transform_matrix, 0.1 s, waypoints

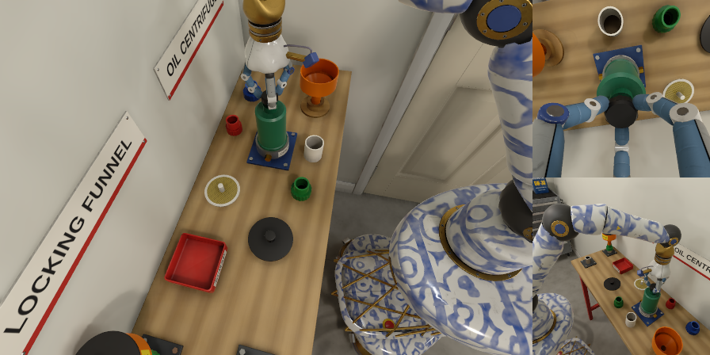R 472 -320 204, 0 1 -100, 83 56 0, 33, tips 0 -25 145, 22 11 146, -21 13 145. Base. Camera 474 164 665, 3 -51 -86, -100 4 -6
matrix: -0.556 0.831 -0.001 0.472 0.831 0.556 0.005 -0.320 0.005 0.002 -1.000 0.204; gripper: 0.033; thumb: 0.000 -0.025 0.145; index: 0.022 0.011 0.146; middle: -0.021 0.013 0.145
base: 0.000 0.000 0.000

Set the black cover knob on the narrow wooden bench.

matrix: -0.950 0.313 -0.001 0.472 0.313 0.950 0.003 -0.322 0.002 0.003 -1.000 0.207; gripper: 0.019; thumb: 0.000 -0.007 0.137; index: -0.001 0.000 0.134; middle: -0.001 -0.002 0.134
base: 0.000 0.001 -0.001
